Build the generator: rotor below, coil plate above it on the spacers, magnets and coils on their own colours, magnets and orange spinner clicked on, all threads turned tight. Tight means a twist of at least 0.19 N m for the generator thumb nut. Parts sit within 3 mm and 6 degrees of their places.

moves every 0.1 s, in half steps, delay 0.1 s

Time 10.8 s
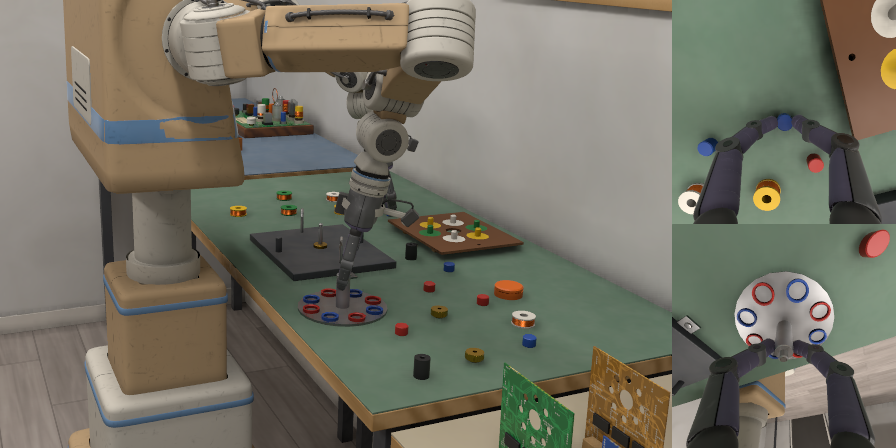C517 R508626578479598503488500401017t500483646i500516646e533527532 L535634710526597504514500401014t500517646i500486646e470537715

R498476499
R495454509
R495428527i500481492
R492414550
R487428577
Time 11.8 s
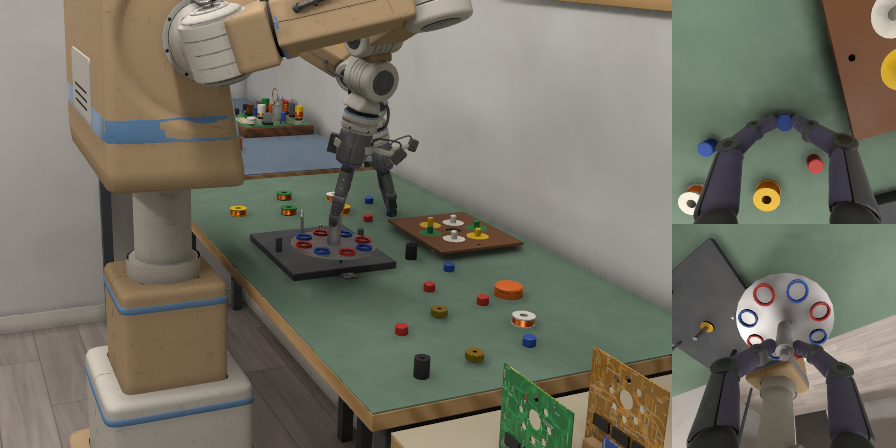C517 R503607608479598502488499401016t500484646i500517646e531514563 L535634710526597504514500401014t500517646i500486646e470537715

R481490605e475504595
R481490605e467502593
R483492602e463508589
R486494587e463508575
R489498560e470508554
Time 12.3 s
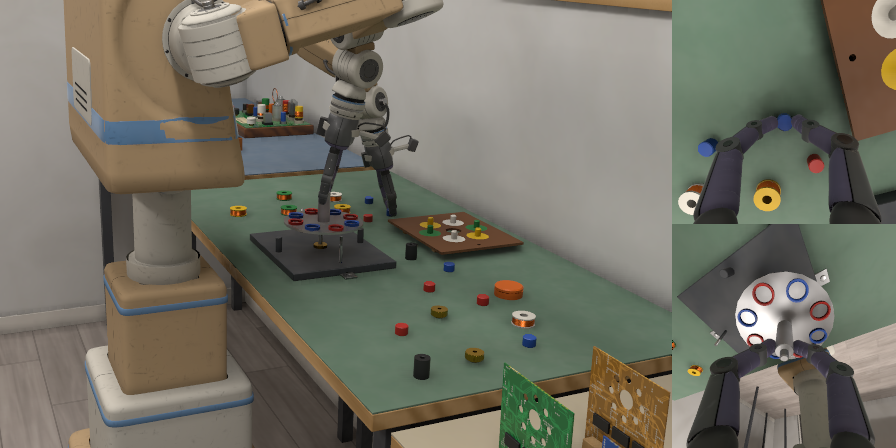C517 R498607637479598502488499401016t500484646i500517646e522516588 L535634710526597504514500401014t500517646i500486646e470537715

R494500533e482508531
R499498511e494506511
Re499500502
hold
hold
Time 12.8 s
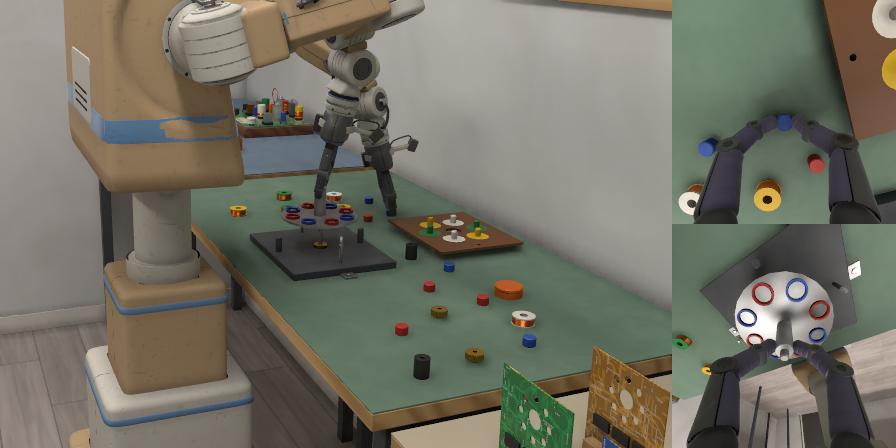C517 R497608644479598502488500401016t500484646i500517646e520517592 L535634710526597504514500401014t500517646i500486646e470537715

R500500496
R502506496
R504508497
R504508497
R500508496
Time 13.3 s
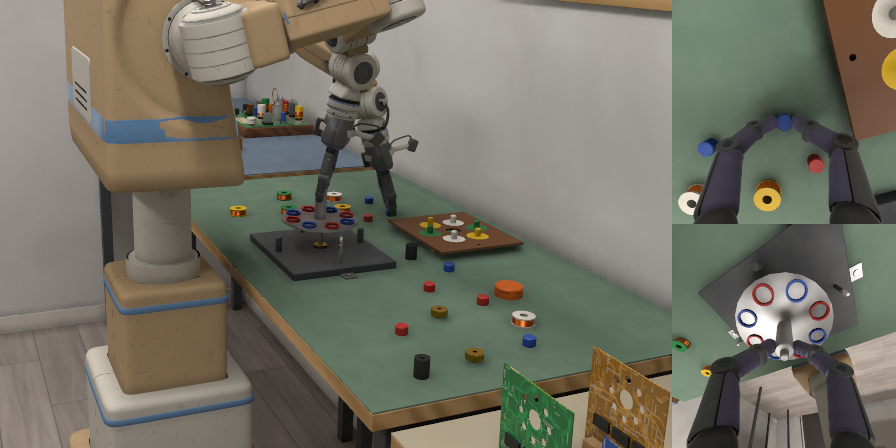C517 R498610644479598503488500401016t500484646i500517646e520519592 L535634710526597504514500401014t500517646i500486646e470537715

R497510496
R497520496
R499530497
R499536497
R499534497
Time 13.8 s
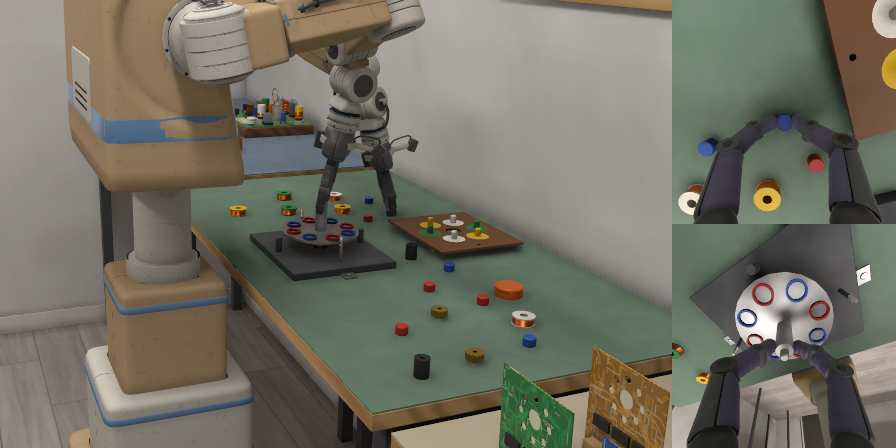C517 R498617643479598503488500401016t500484646i500517646e520524593 L535634710526597504514500401014t500517646i500486646e470537715

R499520497
hold
hold
R500502496t500510496i500485494 L494486495
Rt500503499i500495499 L489472487
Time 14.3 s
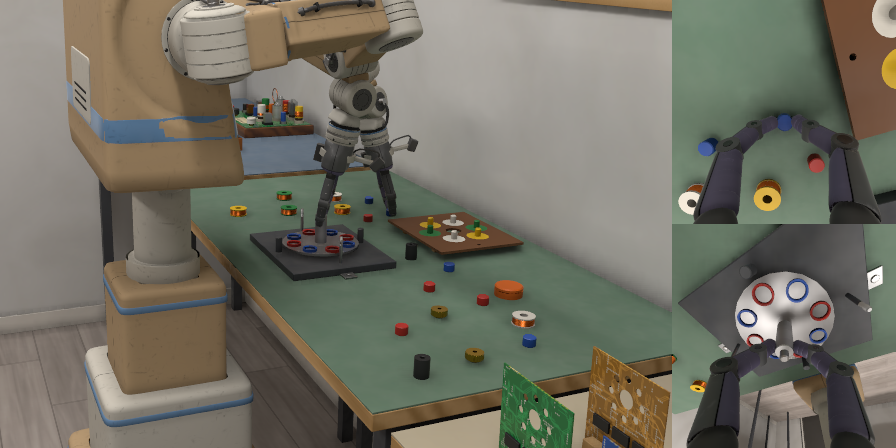C517 R498621644479598503488500401016t500484646i500516646e520526594 L534634710526597504514500401014t500517646i500486646e470536715

R499500497t500499500i500501500 L473462470500502500500
R499498497t500497500i500503500 L454460449500504500500
Rt500495500i500505500 L441464436500506500500
R497492496t500494500i500505500 L434472427500508500500t500487494i500517493
R497480496 L433476425500508500500
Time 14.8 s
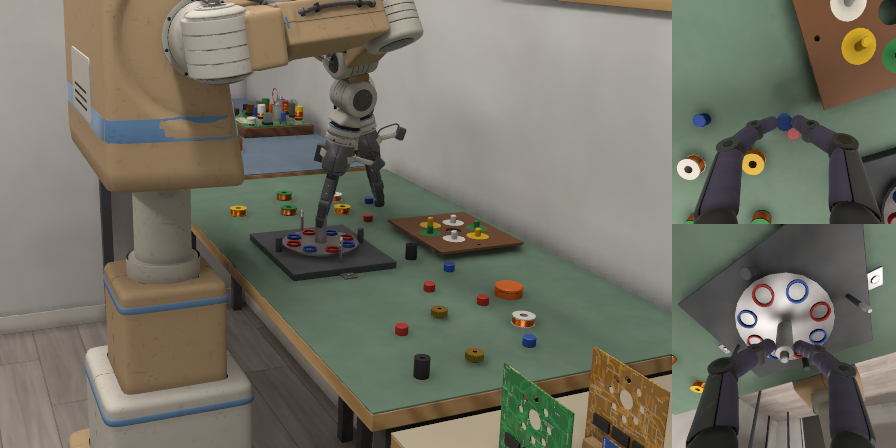C517 R498621644479598503488500401024t500480646i500520646e520526593 L524625698527596503511500401014t500517646i500486646e466527720

R499464493t500496500i500504500 L433478425499506502500
R506446471499500497500 L431478424501506503500
R512438447500500496500 L433480425501506503500
R519460420499500493500 L433480425499506502500e515482472
R525492400499500493500e530476425 L433480425499508502500
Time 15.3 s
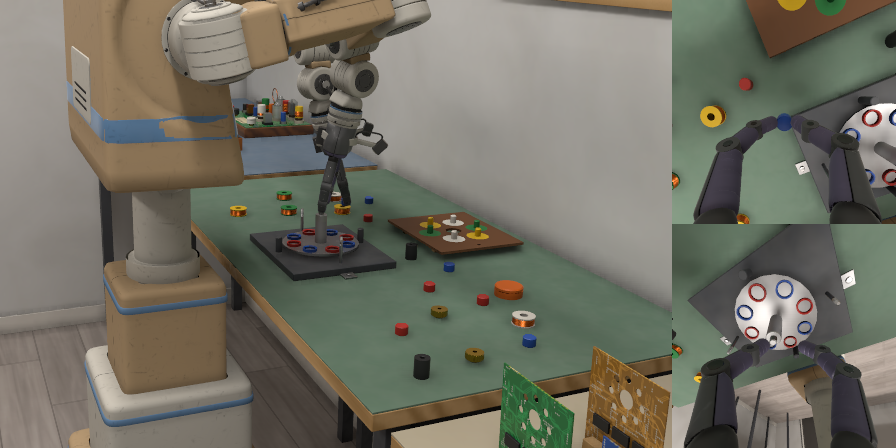C517 R500609636482598503488501401034t500475646i500525647e525517583 L506620678526596501505500400014t500516645i500485646e468522716

R528508395499500493500e532490417 L432480426499508502500
R528510390497500492500e529498414 L432482426500508500500
R527510392497500492500e521498416 L437496431502506501500
R526510394497500492500e515496415 L442508438501504503500
R528510395497500492500 L462518460499504502500
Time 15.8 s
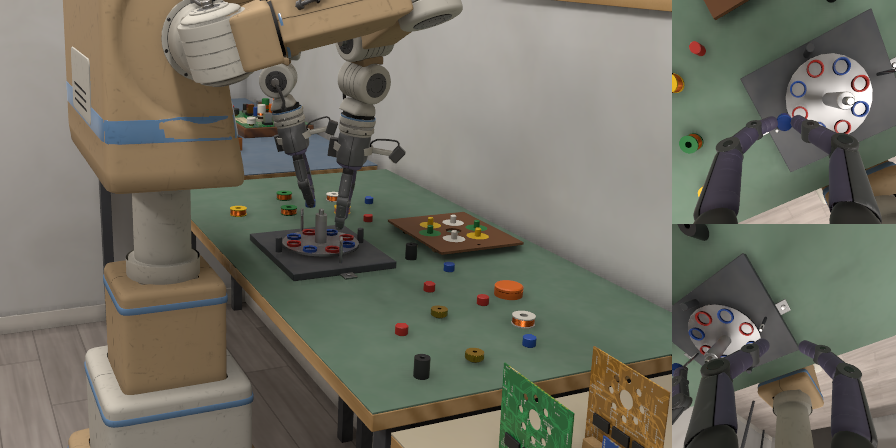C517 R508612610489599503488501401034t500475646i500525647e531515564 L490617660527596500498500400014t500516645i500485646e473520704

R527508397497500492500 L482522482
R528508395496500491500 L493514496
R527510397496500491500
R524510398497500492500 L497498501
R524508398498498490500e471528390
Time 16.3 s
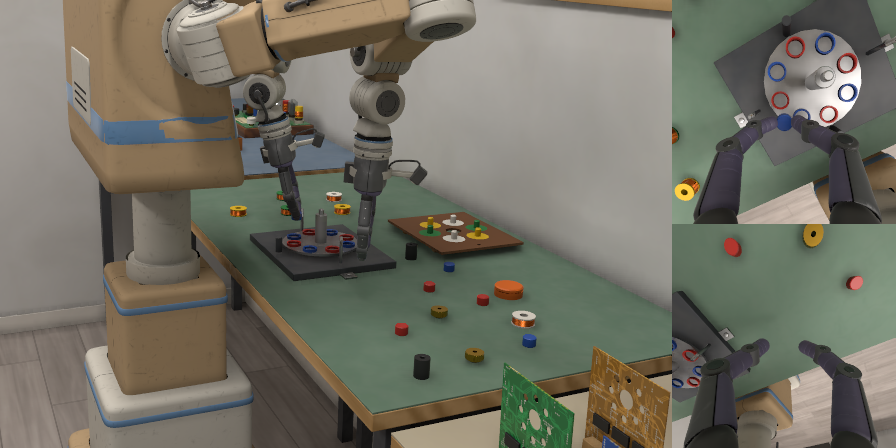C517 R517615578497600501488501401034t500475646i500525647e530517530 L486621655526597499497500400014t500516645i500485646e476524698

R527508397498500490500
R528510395497500492500
R529510393497500489500
R528508395497500489500
R527508397498500490500
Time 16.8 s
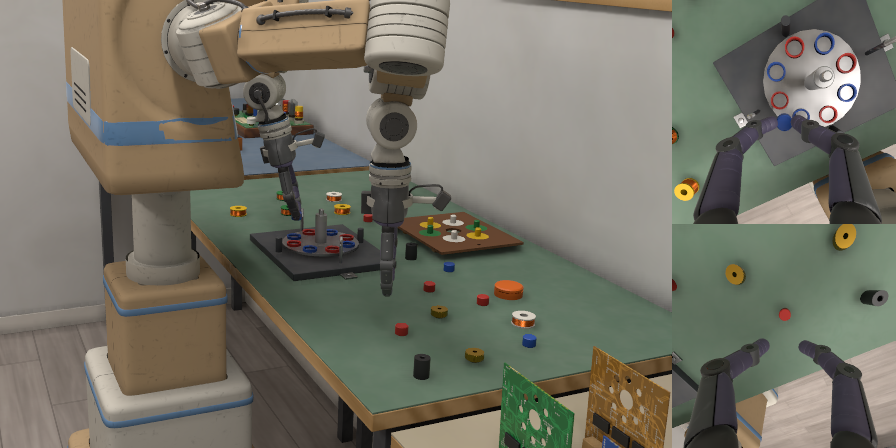C517 R525619549505600500488501401034t500475646i500525647e514527499 L486621655526597499497500400014t500516645i500485646e476524698

R526510398498500490500
R525512400497500489500
R523514408497500489500
R518518435
R510520464e487502491
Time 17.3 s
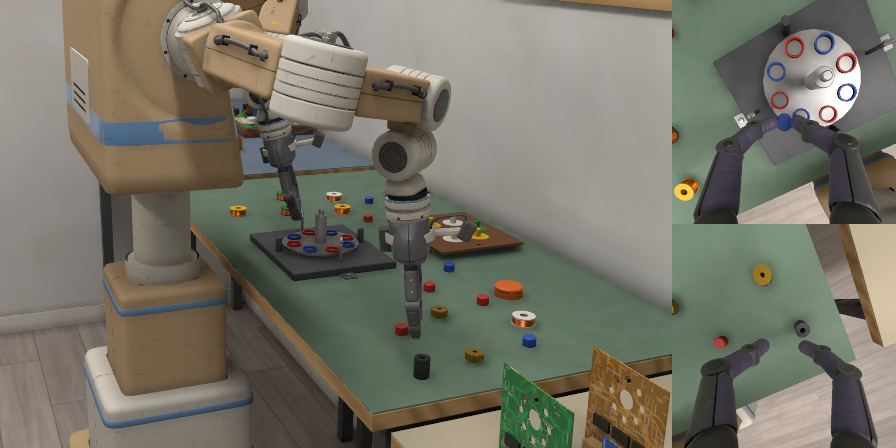C517 R533623523513599500488501401034t500475646i500525647e492538484 L485621655526597499497500400014t500516645i500485646e476524698

R503512486
hold
hold
hold
hold
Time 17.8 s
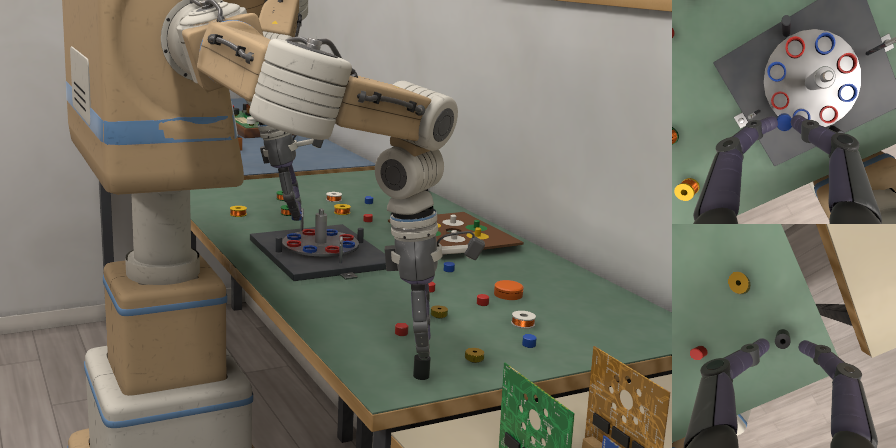C517 R534625520514599499489501401034t500475646i500525647e491537483 L486621655526597499497500400014t500516645i500485646e476524698

R498512504 L495508488
R497526505t500505500i500495500 L494520477
R496532503 L494524472
R497530501t500505500i500495500 L494522472
R496516503t500505500i500495500 L495516484
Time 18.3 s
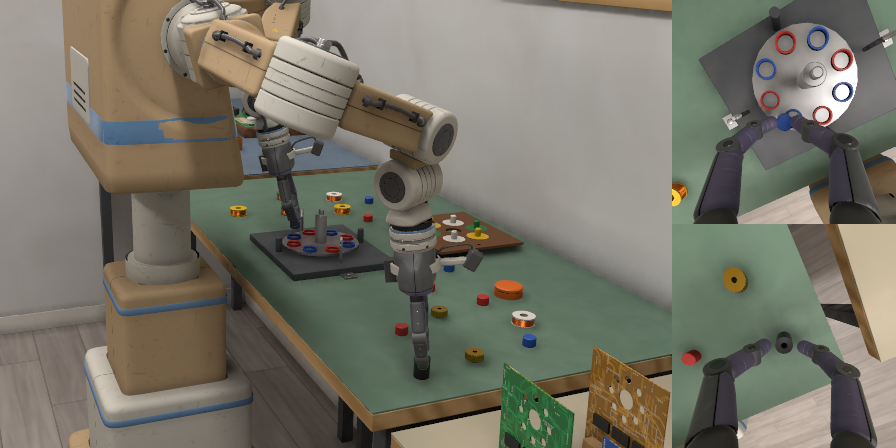C517 R534632520513599499488500401026t500479646i500521647e494537485 L485626650526597499497500400014t500516645i500485646e478528692

Rt500505500i500495500 L496514495
Rt500505500i500495500 L497510501
Rt500505500i500495500 L497508501
Rt500503499i500495498 L497508501
Rt500507497i500488495 Li500516495
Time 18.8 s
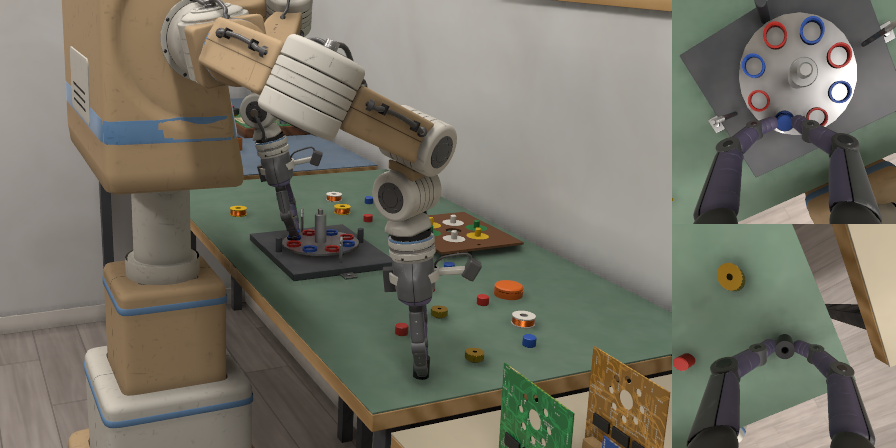C517 R534633520514599499489501401017t500484647i500518647e495537485 L485629648526597499497500400014t500517645i500486645e478531691

Rt500512494i500481491 L496498500
Ri500481492 L496488500
R497496501t500513494i500481492 L497490501
Rt500513495 Li500518493
L497496501
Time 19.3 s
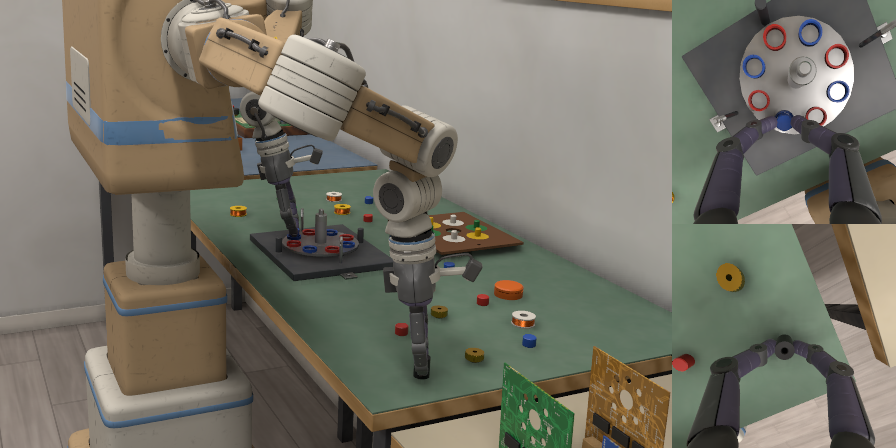C517 R534633520514599499488501401015t500485645i500516646e494537485 L485627648526597499497500400014t500516645i500485647e478530691

hold
L497494501
L497486501
R497494501 L497480501
R495484506 L497492501
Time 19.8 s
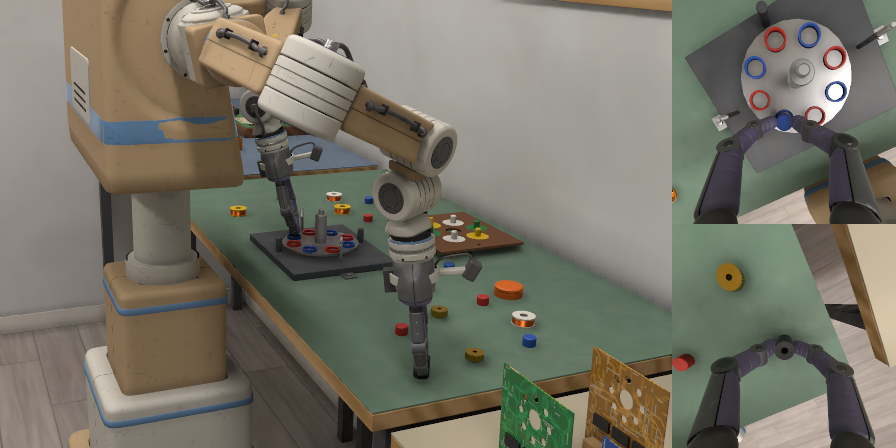C517 R534633520514599499489501401015t500485646i500516646e494537485 L485625648526597499497500400014t500516645i500485647e478528691

R493472517498502499500 L497510501
R488464545498506499500 L497516501
R480462573500512500500 L497512501
R474468593500514500500e574484548 L496512503
R471476600499516502500 L496512503
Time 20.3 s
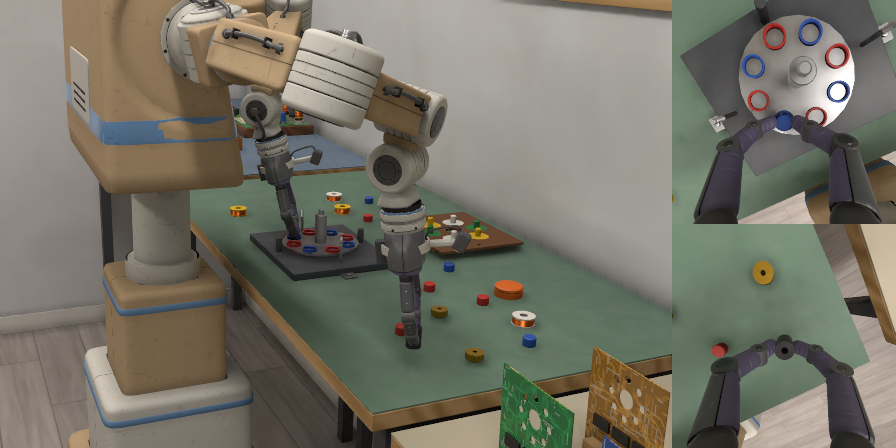C517 R530625535515599498481500402015t500485646i500516646e505534491 L485629648526597499497500400014t500516645i500485647e478531691

R471482600499516502500 L497508501
R471482604502516501500e597476609 L497508501
R472482602502516501500e585468623
R471482604500516500500e576458641 L497506501
R471482604500516500500e556458648 L497494501
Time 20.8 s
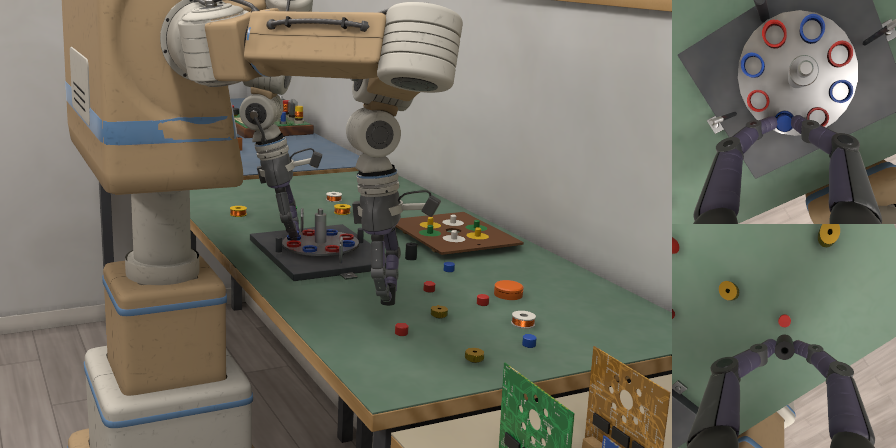C517 R523621562514599496468500405015t500485646i500516646e530527523 L485629648526597499497500400014t500516645i500485646e478531691

R472482601500516500500e533468641 L496484500
R471482600501516503500e513466631 L496486500
R469480603502516501500e500464626
R470482602500516500500e492474615 Lt500489496i500519491
R472482601500514500500e483486602
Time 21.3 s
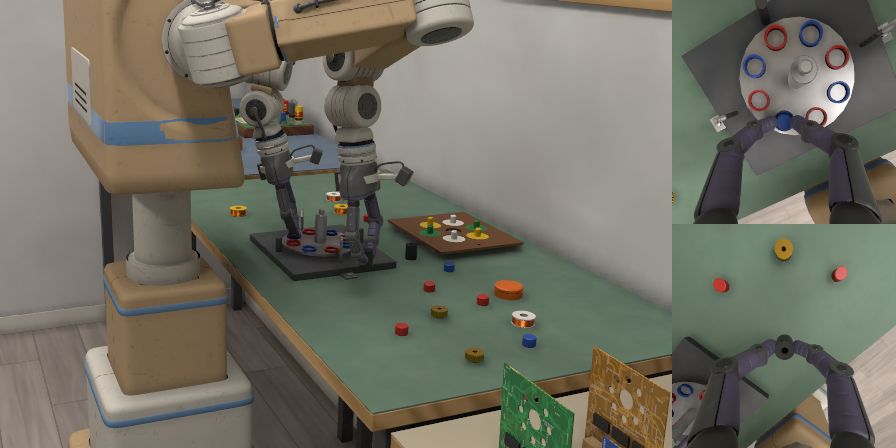C517 R515617590513599493454500411015t500485646i500516646e532517561 L485628648526597499497500400013t500515645i500485647e478530691

R472482601502514501500e478494590
R471484600502516501500e466484591 Lt500494498i500512495
R472486598500516500500e458476589 Lt500493498i500513495
R475488591501516498500e461488575 Li500514494
R482494565503510499500e472500549 Lt500492497i500514493
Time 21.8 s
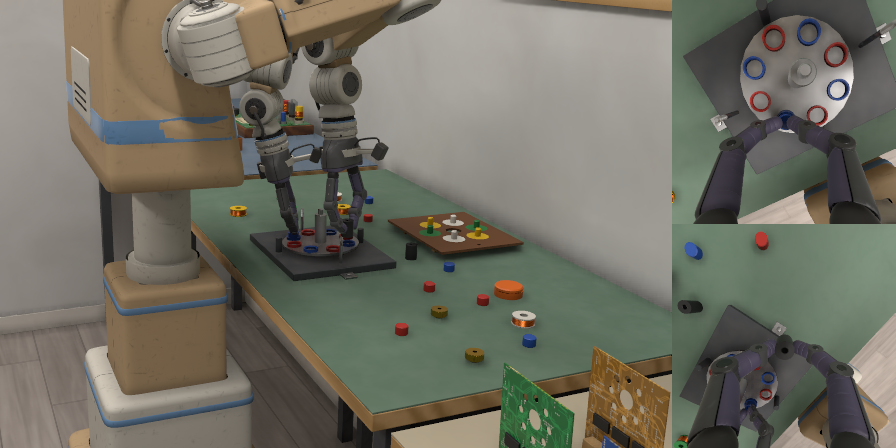C517 R508613616512599491441500419015t500485646i500516646e523513586 L485627648526597499497500400004t500512644i500491645e478529691

R488498541e486506527
R493500517e494506511
hold
hold
hold
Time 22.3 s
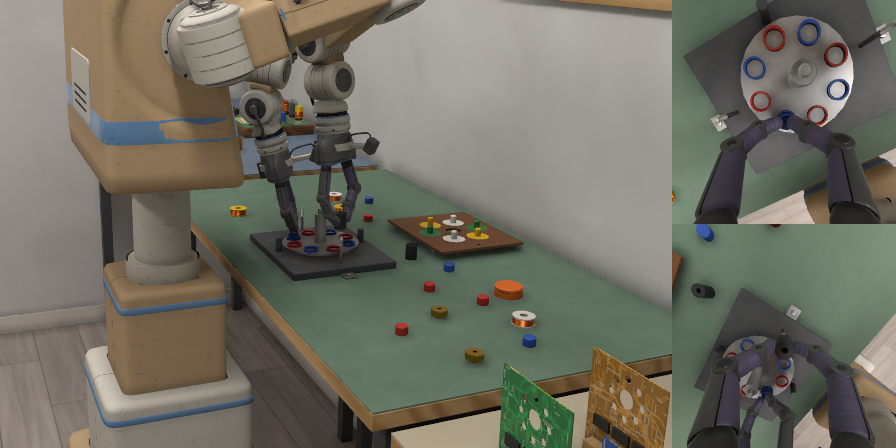C517 R507614622512599492440501420015t500485646i500516646e520514590 L485627648526597499497500400004t500512644i500491645e478529691

hold
hold
R499498497
hold
R497498496
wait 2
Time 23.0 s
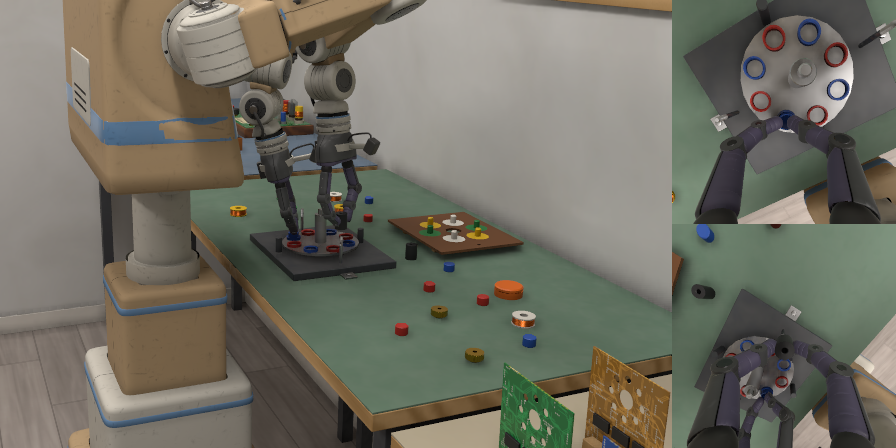C517 R507614621512599492440501420015t500485646i500516646e521514589 L485627648526597499497500400004t500512644i500491645e478529691

hold
R500504500 L497502496
R499510502 L497506494
R499512502 Lt500496498i500508496
R502512501 Lt500504501i500498500
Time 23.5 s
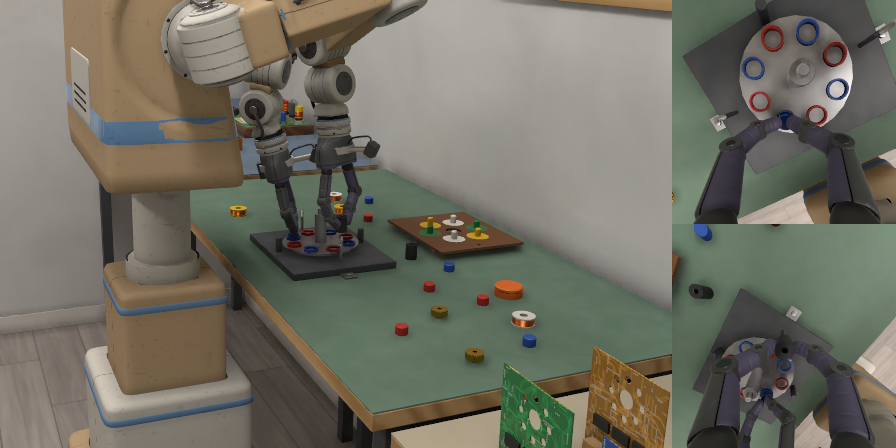C517 R507616622511599492440500420015t500485646i500516646e521516590 L485627648526596499497500400004t500511644i500490645e478530690

R500512500 Lt500509502i500491501
R498512499 Lt500511503i500489502
R498520499 L496498498t500513504i500488503
R498528499 L498492499t500513504i500494501
R498534499 L498488499t500511503i500499500
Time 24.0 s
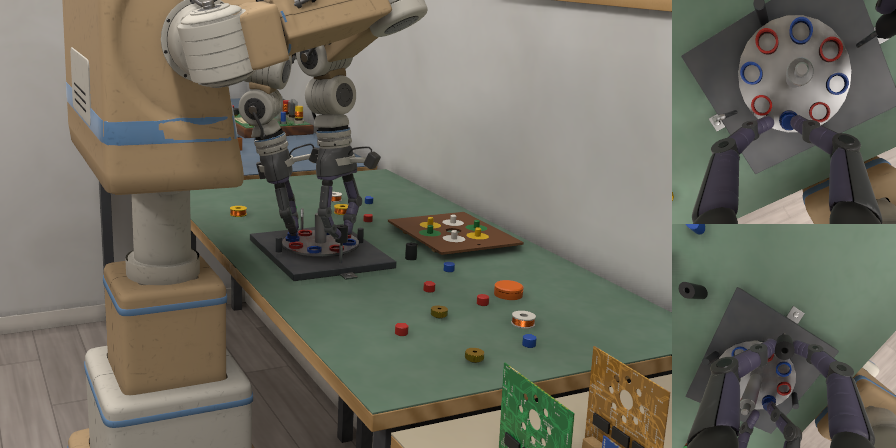C517 R507622622512599492440500420015t500485646i500516646e521520591 L484627648526597499497500400025t500520646i500479647e478529690

R496538498 L498486499t500499501i500505500
R498536499 L498488499t500494500
R498530499 Li500505500
R497516501 L498502499t500493499i500505500
L498508499t500494499i500505500
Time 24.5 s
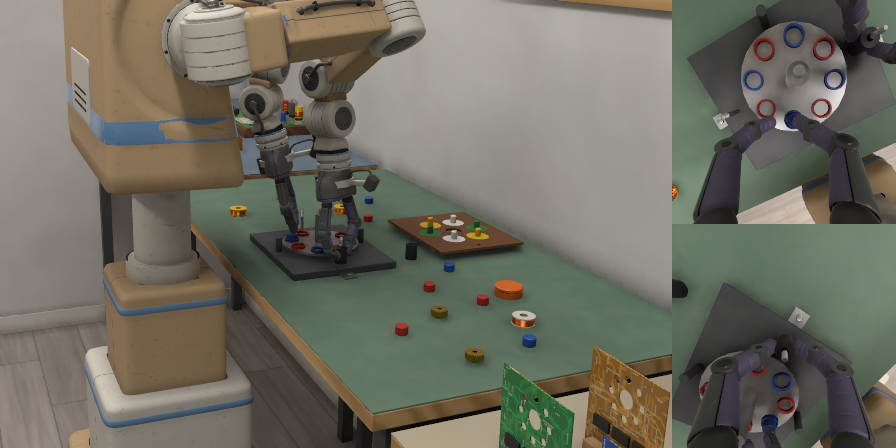C517 R507630622512599492440500420015t500485646i500516646e521527593 L485625648526597499497500400016t500517646i500484647e478528690

L496510498t500494500i500505500
L497510501t500495500i500505500
R498500499 L496514503t500496501i500505500
L498516504t500498501i500505500
L496516503t500500502i500505500
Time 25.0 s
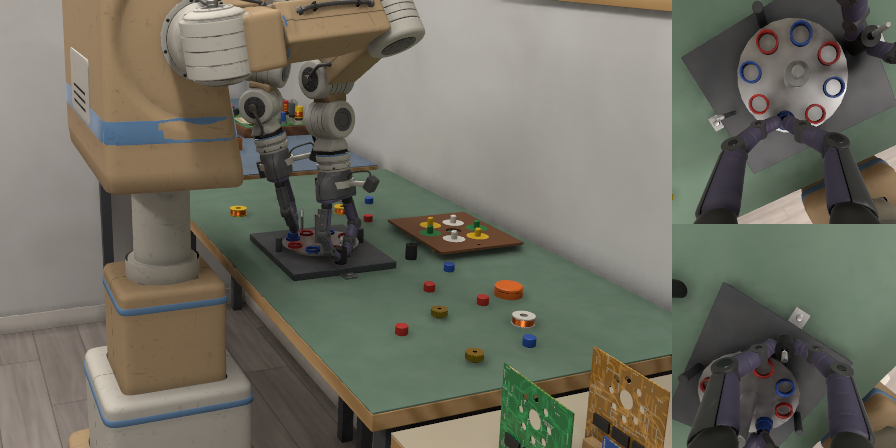C517 R507630622512599492440501420015t500485646i500516646e521527593 L485626647526596499497499400000t500504643i500489647e478529690

L496512503t500513503i500496499
L496500500t500522503i500488498
L496488500t500526503i500486498
L496486498t500523503i500491500
Li500497501
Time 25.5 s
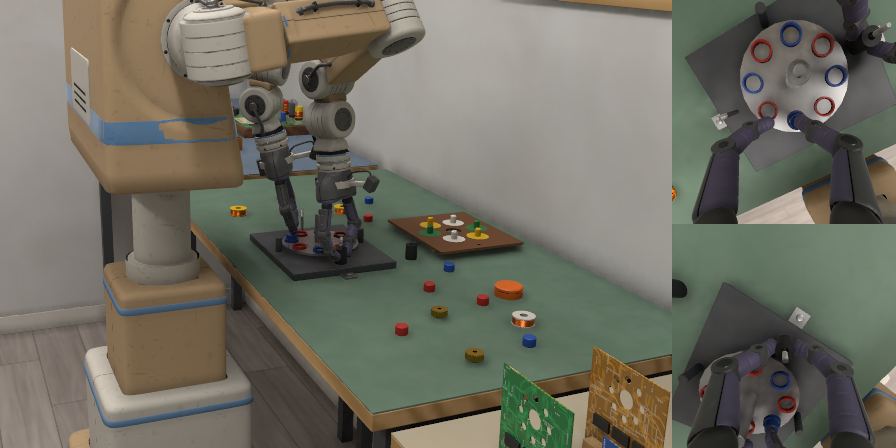C517 R507630622512599492440501420015t500485646i500516646e521527593 L485625648526597499497500400029t500524646i500479646e478528690

L498496499t500497500i500501501
L498498499t500491500
L498504499
L498512499
L498514499
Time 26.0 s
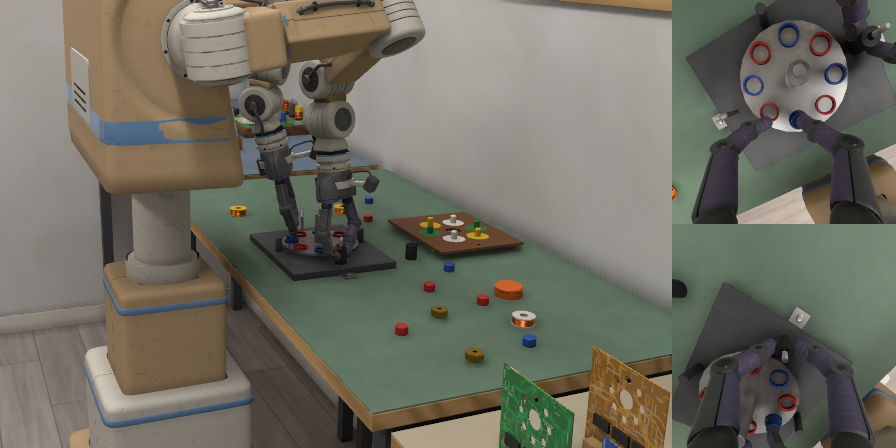C517 R507630622512599492440501420015t500485646i500516646e521527593 L485626647526597499496500400026t500521646i500479647e478529690

L497516501t500496500i500505500
L498516504
Li500505500
Lt500501503i500505500
Lt500502503i500505500
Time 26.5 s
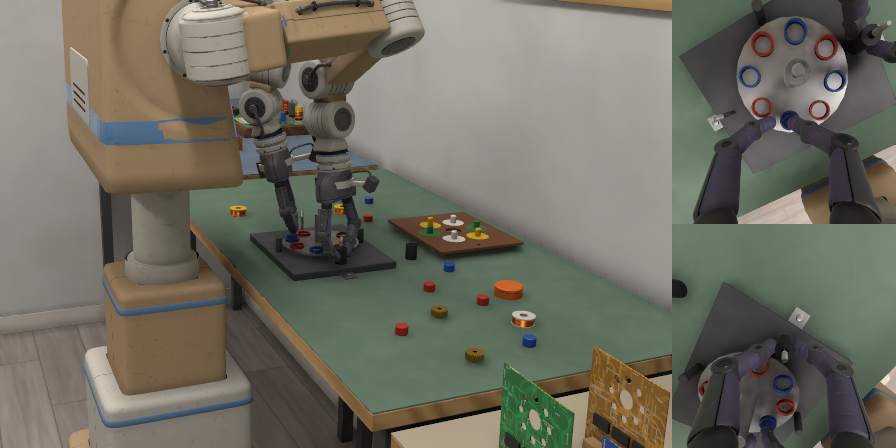C517 R507630622512599492440501420015t500485646i500516646e521527593 L484627647526597498497499400011t500511642i500484647e478530691

Lt500502504i500505500
Lt500503504i500505500
Lt500504504i500505500
L496512503t500503504i500503500
Li500500499
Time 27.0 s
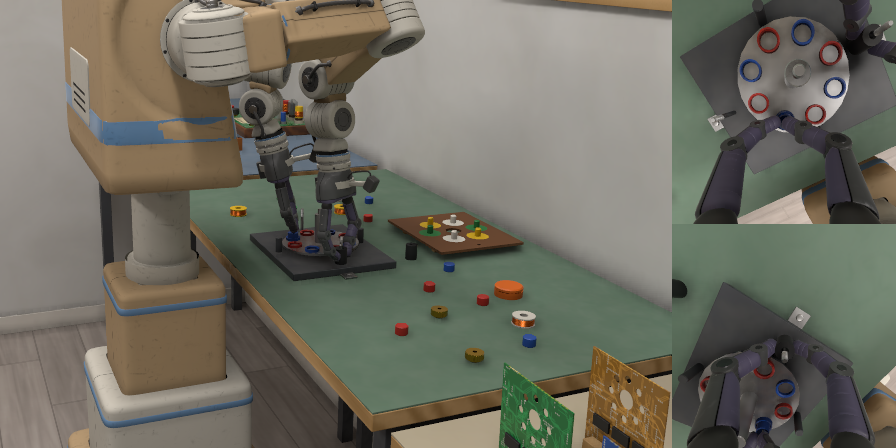C517 R507630622512599492440501420015t500485646i500516646e521527593 L485627647526596498497499400000t500506642i500489647e478530691

Lt500503504
Lt500503504i500501499
Lt500503504
Lt500503504i500502500
Lt500502504
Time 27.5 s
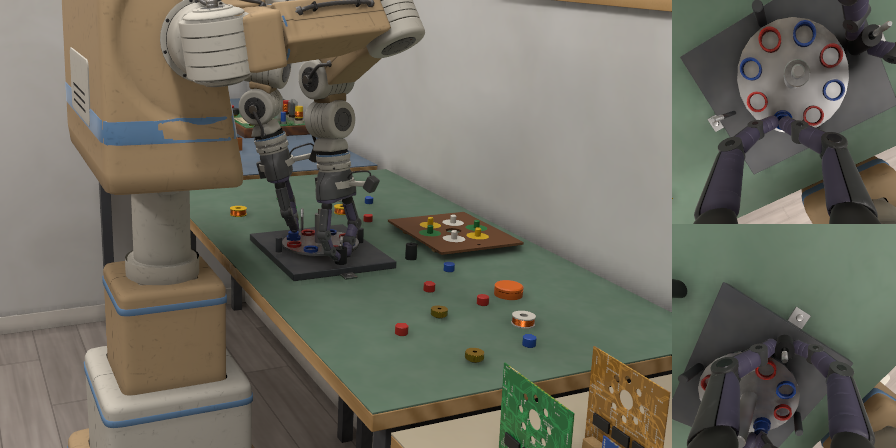C517 R507630622512599492440501420015t500485646i500516646e521527593 L485627647526596498497499400000t500502642i500486647e478530690

Lt500505503i500507498
Lt500501501i500515494
Lt500496498i500523490
Li500523490
Ri500482493
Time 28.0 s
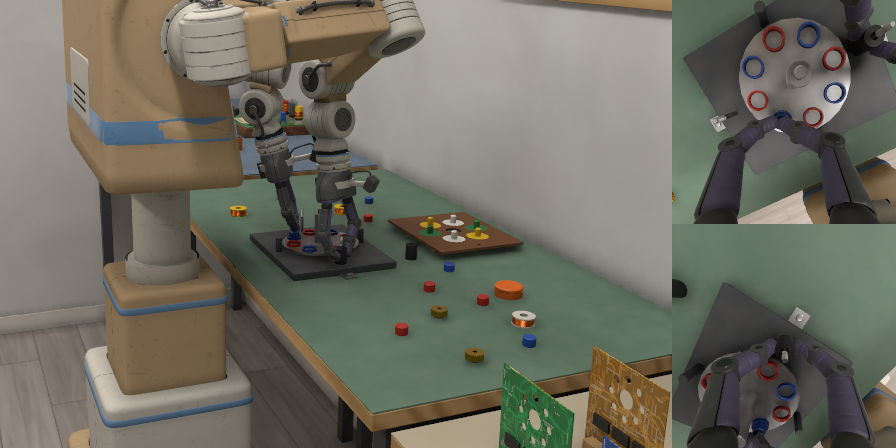C517 R507630622512599492440501420015t500485646i500516646e521527593 L485627648526596499497500400000t500500642i500488647e478530690

hold
L496508498
L496504498
hold
L496504498
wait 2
L496494500
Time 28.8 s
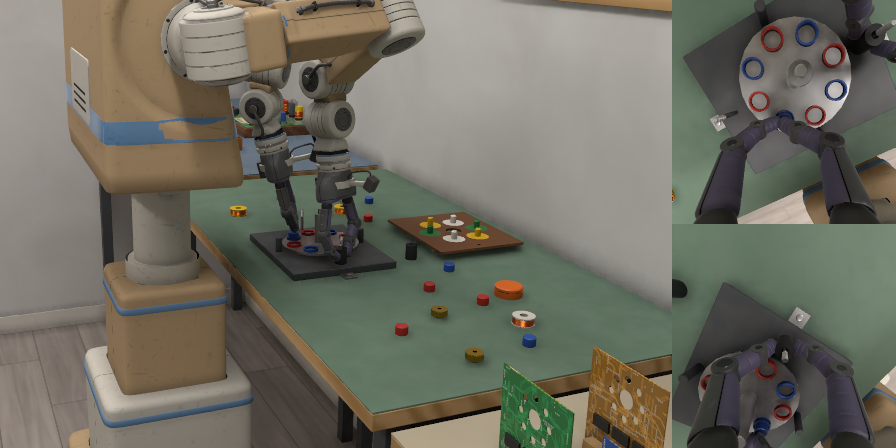C517 R507630622512599492440501420015t500485646i500516646e521527593 L485627648526597499497500400000t500500642i500489647e478530690

L494486499
L496486500t500501500i500511494
Lt500512502i500498498
Lt500520503i500488500
Lt500518503i500487501
